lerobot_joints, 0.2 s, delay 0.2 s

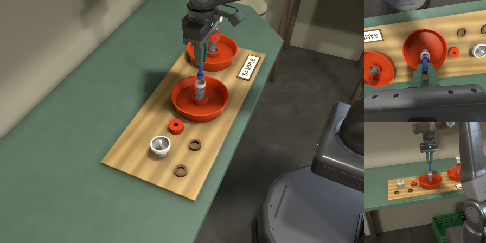R joints -25 26 78 0 76 25, 522 149 178, 0 0 -100, 0 100 0, 10. Torso joints 350. Camera 234 781 721, 32 -58 -75, -89 -46 -2
{"j1.pos": -25.4, "j2.pos": 25.9, "j3.pos": 78.2, "j4.pos": 0.3, "j5.pos": 75.8, "j6.pos": 25.1, "grip.pos": 9, "t1.pos": 349.8}

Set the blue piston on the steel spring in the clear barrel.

{"j1.pos": -25.5, "j2.pos": 26.7, "j3.pos": 80.0, "j4.pos": 0.2, "j5.pos": 73.1, "j6.pos": 25.2, "grip.pos": 8, "t1.pos": 349.8}
